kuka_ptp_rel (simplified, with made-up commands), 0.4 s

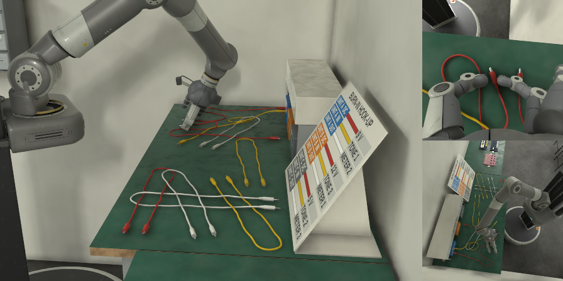R joints 25 49 37 95 -28 73 -68, 550 100 9, -34 31 -89, 54 84 8, 17, tips 0 -22 157, 30 124 157, 0 19 160, -30 125 157. Torso joints 677. Base. Camera -120 -1391 560, 43 83 -35, 89 -46 0

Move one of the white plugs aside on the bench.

PTP_REL {A1 2.82, A2 -7.73, A3 1.36, A4 8.83, A5 5.64, A6 -7.68, A7 7.36}
GRIP(16.1)
SET_thumb({thumb_x 0.0, thumb_y 2.6, thumb_z 0.0})
